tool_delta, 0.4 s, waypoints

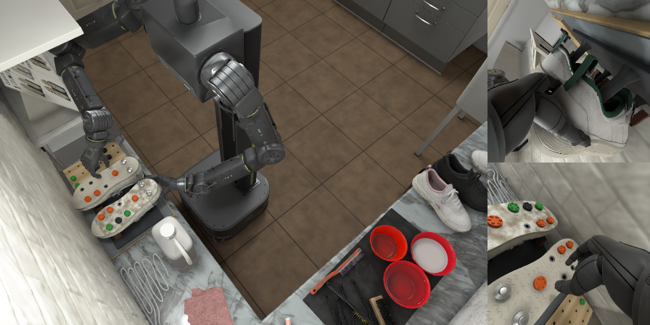R -487 1057 561, 4 100 4, -52 6 -85, 18, tips 12 18 105, 13 61 105, 5 36 62, -8 34 55, -18 32 50. L -346 1145 511, -76 -6 -65, 65 -1 -76, 67, tips 13 7 104, 18 -70 106, 4 -75 106, -10 -77 103, -22 -75 91. Base. Camera 1271, 0 87 49, 100 0 0

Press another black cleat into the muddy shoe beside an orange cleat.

R389458502497500537500t500500500i499500500m500500500r500501500l500500500 L500500500500500500485t495468501i500517497m500514498r500505500l500506501 B500500500
